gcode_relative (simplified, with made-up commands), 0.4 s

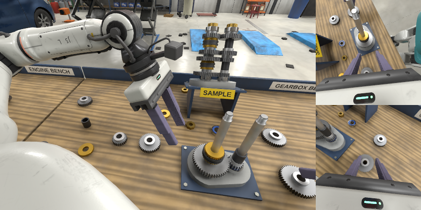R 549 -133 69, 31 50 -81, 85 -53 0, 54. L 362 187 150, 14 -44 -89, -95 -30 0, 57. Base. Head 40 40. Camera 135 55 454, 58 49 -64, 65 -76 0

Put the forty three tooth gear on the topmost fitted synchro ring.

T1 G91 G1 X-6.7 Y7.2 Z-11.9 A-1.6 B0.8 C-0.1 S54.2
T2 G91 G1 X-46.6 Y70.9 Z3.6
